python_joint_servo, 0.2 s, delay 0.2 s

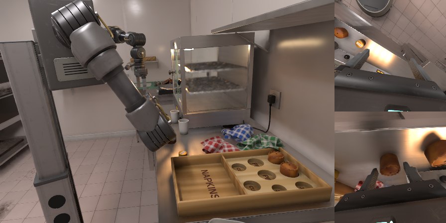R joints 26 18 -76 110 2 -96 83, 418 -67 39, 49 -8 -87, 17 99 0, 71. L joints 97 51 -105 126 -79 -2 164, 417 324 225, 0 0 -100, 0 100 0, 110. Torso joints 945. Base. Camera 32 -913 456, 39 87 -30, 90 -43 -7
right.servo_j([0.458, 0.320, -1.324, 1.922, 0.032, -1.680, 1.454])
right.gripper.move(0.071)
left.servo_j([1.696, 0.895, -1.841, 2.205, -1.386, -0.038, 2.868])
left.gripper.move(0.110)
torso.move(0.945)
base.move(0.000, 0.000, 0.000)

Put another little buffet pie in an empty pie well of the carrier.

right.servo_j([0.464, 0.323, -1.342, 1.910, 0.031, -1.669, 1.469])
right.gripper.move(0.065)
left.servo_j([1.696, 0.896, -1.841, 2.206, -1.386, -0.038, 2.868])
